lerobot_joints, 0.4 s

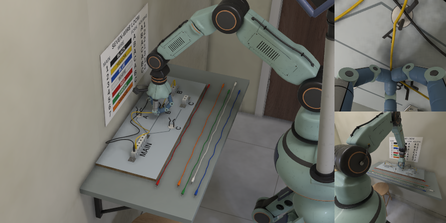R joints 5 45 86 1 42 84, 546 -47 30, -1 0 -100, 1 -100 0, 0, tips 0 -5 134, 8 5 134, -6 4 134. Torso joints 274. Base. Camera -9 1444 1254, 26 -75 -61, -94 -34 2
{"j1.pos": 4.7, "j2.pos": 44.8, "j3.pos": 86.1, "j4.pos": 0.9, "j5.pos": 42.0, "j6.pos": 83.9, "grip.pos": 0, "thumb_x.pos": 0.0, "thumb_y.pos": -5.3, "thumb_z.pos": 133.8, "index_x.pos": 7.7, "index_y.pos": 4.8, "index_z.pos": 133.9, "middle_x.pos": -6.0, "middle_y.pos": 4.0, "middle_z.pos": 134.2, "t1.pos": 274.3, "forward.pos": 0.0, "left.pos": 0.0, "turn_left.pos": 0.0}

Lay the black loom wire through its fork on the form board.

{"j1.pos": 5.5, "j2.pos": 46.6, "j3.pos": 85.6, "j4.pos": 1.1, "j5.pos": 40.6, "j6.pos": 83.0, "grip.pos": 0, "thumb_x.pos": 0.0, "thumb_y.pos": 0.1, "thumb_z.pos": 130.1, "index_x.pos": 0.8, "index_y.pos": 0.2, "index_z.pos": 129.2, "middle_x.pos": 0.8, "middle_y.pos": -0.9, "middle_z.pos": 129.4, "t1.pos": 274.3, "forward.pos": 0.0, "left.pos": 0.0, "turn_left.pos": 0.0}
